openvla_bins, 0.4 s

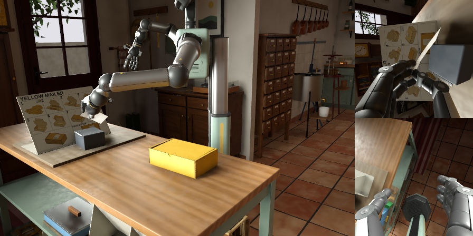R -343 -366 2067, -38 90 23, 30 -12 95, 100, tips 0 -60 145, 23 58 147, 0 58 147, -23 58 147. L -432 -37 1410, -47 22 86, 23 97 -12, 0, tips 0 4 143, 23 -5 145, 0 -10 147, -23 -1 144. Base. Camera 510, -3 -97 -25

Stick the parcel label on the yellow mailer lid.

128 128 128 128 128 128 201 128 128 128 128 128 128 128 128 128 128 128 128 128 128 128 128 128 128 0 128 128 128 128 128 128 128 128 128 128 128 128 128 128 128
